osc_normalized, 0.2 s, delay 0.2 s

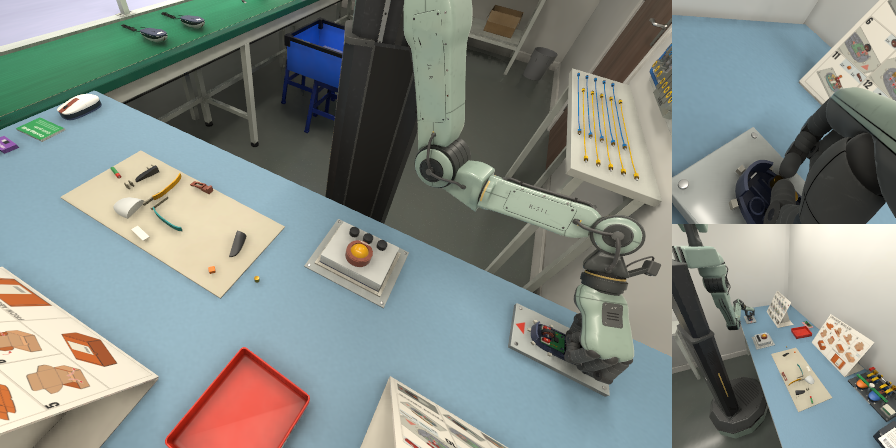R 550 393 23, 10 5 -99, 99 -11 9, 0, tips 23 43 129, 25 67 130, 8 54 77, -13 50 69. Base. Camera 766 -151 621, -64 6 -76, -4 99 11

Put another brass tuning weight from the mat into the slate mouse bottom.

[0.000, 0.000, 0.000, 0.000, 0.000, 0.000, 0.91, 0.000, -0.011, 0.002, 0.000, 0.006, -0.001, 0.000, 0.000, 0.000, 0.000, 0.000, 0.000, 0.000, 0.000, 0.000]
